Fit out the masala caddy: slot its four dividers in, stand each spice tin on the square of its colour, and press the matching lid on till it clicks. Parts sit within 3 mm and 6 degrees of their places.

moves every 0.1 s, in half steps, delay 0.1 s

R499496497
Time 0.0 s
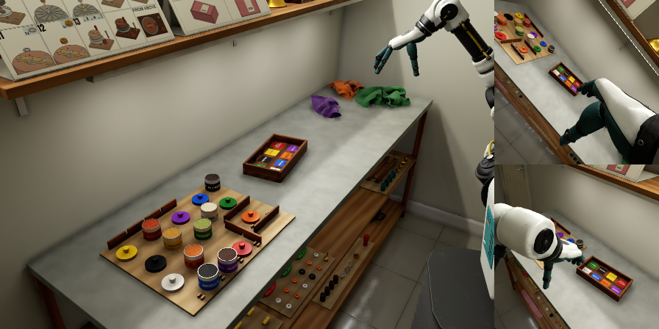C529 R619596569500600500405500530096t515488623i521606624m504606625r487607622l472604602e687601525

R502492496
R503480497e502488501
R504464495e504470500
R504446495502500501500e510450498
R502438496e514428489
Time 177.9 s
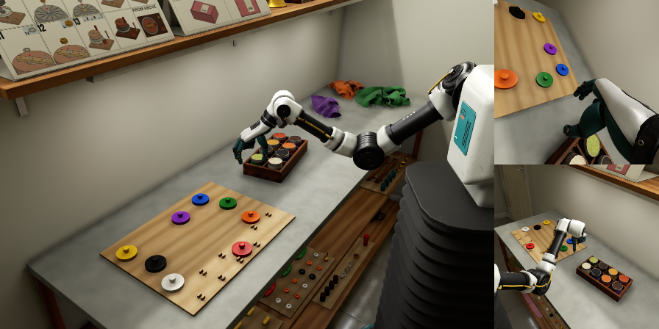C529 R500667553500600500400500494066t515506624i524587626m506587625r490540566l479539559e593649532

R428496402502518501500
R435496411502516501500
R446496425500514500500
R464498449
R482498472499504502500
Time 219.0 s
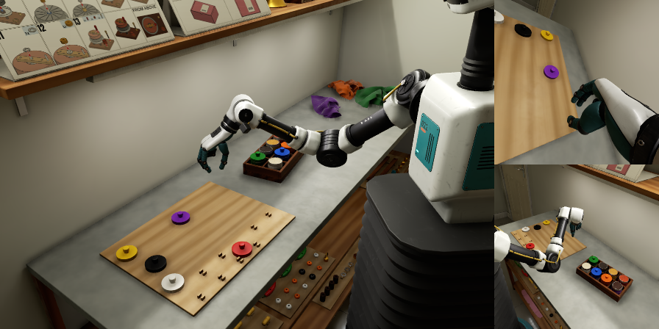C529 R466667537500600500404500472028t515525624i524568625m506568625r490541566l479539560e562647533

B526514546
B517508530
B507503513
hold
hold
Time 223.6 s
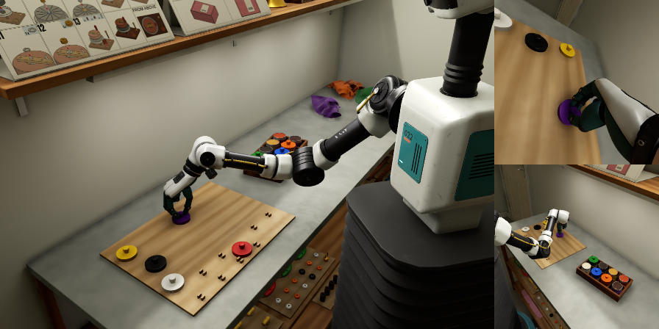C529 R444689510500600500409500459012t515530624i524558626m506556626r490541566l479539560e544651514

Rt501518495i499495497m499494496r500500497l501500497
R501492498t502522493i499491497m499491495
R503470499t502520493i498491496m499490495r500500497
R502442501t502519493i498489496m500489495r500500497l501500498
R505412513500502500500l501500498
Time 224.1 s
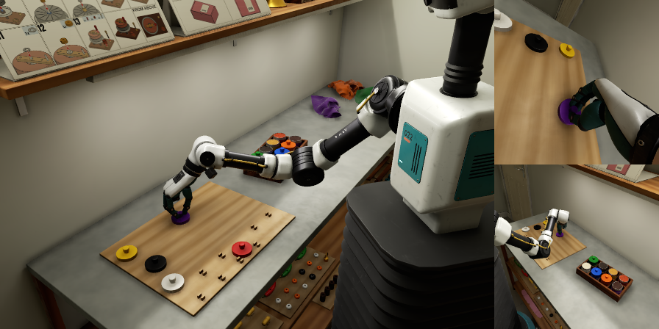C529 R444688510500600500409500459009t516533624i524558625m506556625r490540563l479539557e544651514

R509398528500506500500r500500497l500500498
R518406558500510500500t501519493i497489496l500500498
R523426581500514500500r500501497l500500498
R522456587500514500500
R520478573500512500500r500501498l500501498
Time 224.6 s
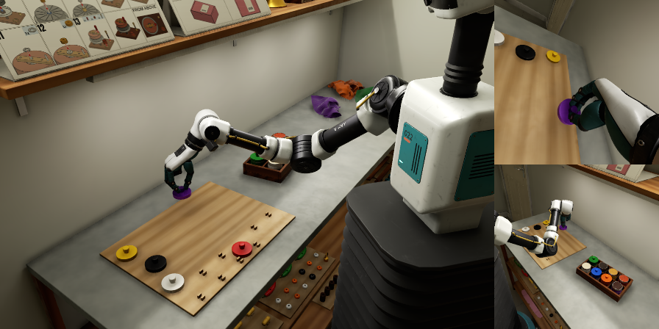C529 R446669520500600500407500464009t516533624i524558625m507555625r490540559l479539554e544645526

R512492543
hold
R503496499r500501499l500501499
hold
hold
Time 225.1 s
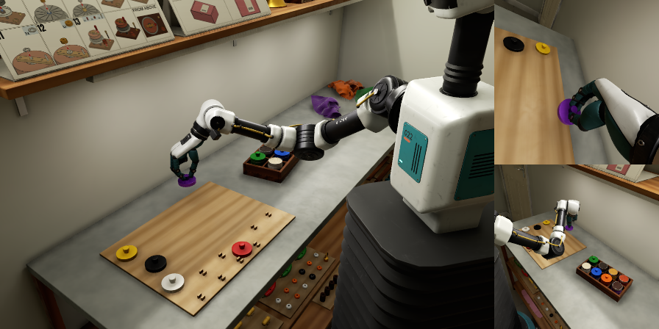C529 R448667530500600500405500469009t516533624i524558625m507555625r490542557l478541552e547641534

Rm499490495r499501499 B499499497
B495495487
B488489474
B482484460
B476479448
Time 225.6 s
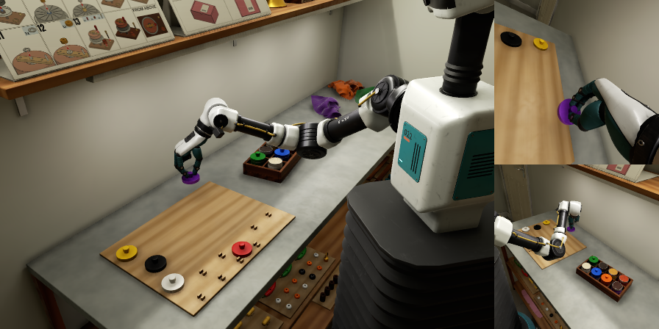C529 R452667537500600500404501472009t516533624i524558625m507555625r490543556l478541551e553641539

B471475437
B468473431
B467472427
B466472425
B466472427
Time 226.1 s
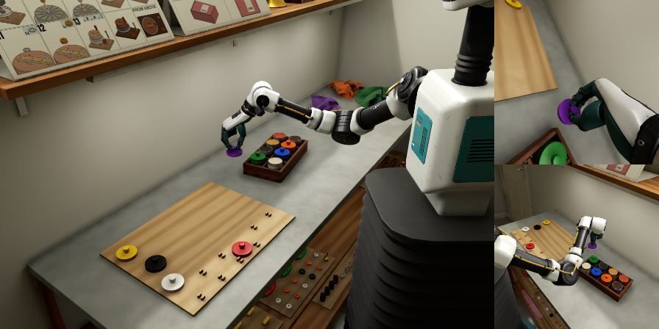C529 R491667584500600500400500494009t516533624i524558625m507555625r489543556l478541551e588641563

B469474432
B473477440
B478481450
B483485462
B489490475
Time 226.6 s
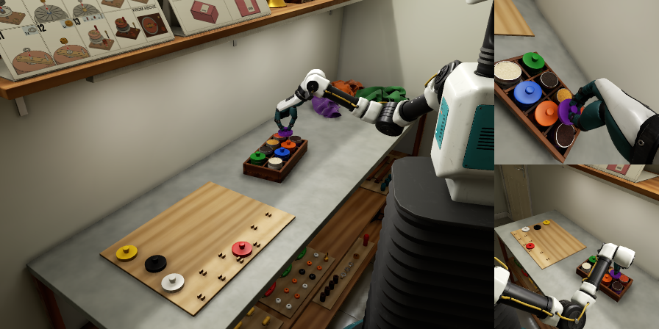C529 R540666621500600500402500518009t516533624i524558625m507555625r489543556l478541551e628641578

hold
hold
hold
hold
hold
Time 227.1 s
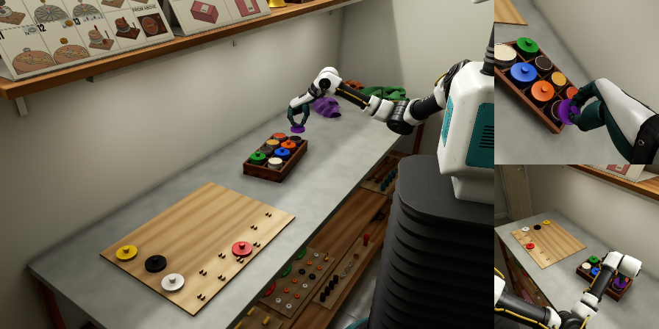C529 R549666626500600500402500522009t516533624i524558625m507555625r489543556l478541551e637641580

hold
hold
hold
hold
hold
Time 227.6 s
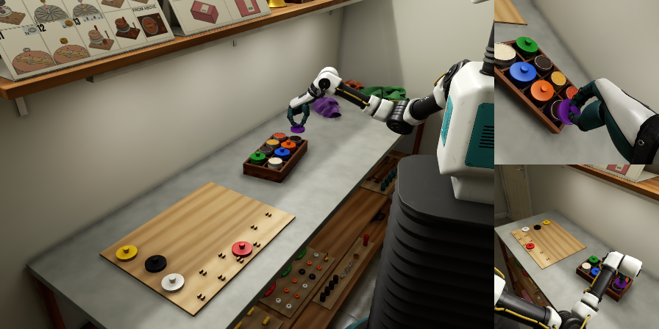C529 R549667627500600500402500522009t516533624i524558625m507555625r489543556l478541551e637641580

hold
hold
R502502495505500504500
R502508490511500509500
R502516481518498515500
R500520476520498518500
